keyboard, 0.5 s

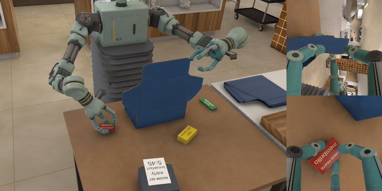R -114 783 925, 57 82 1, 42 -29 -86, 36, tips 0 -29 146, 14 8 142, -26 19 146. L 251 511 1033, -82 26 -51, 5 -86 -51, 45, tips 0 31 147, 26 -15 146, -27 -15 147. Base. Camera 815, 2 56 83, 100 -4 0

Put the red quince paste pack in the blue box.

R> d52 r83 w50 k1 q5 l1 x15 middle -1 -2 0
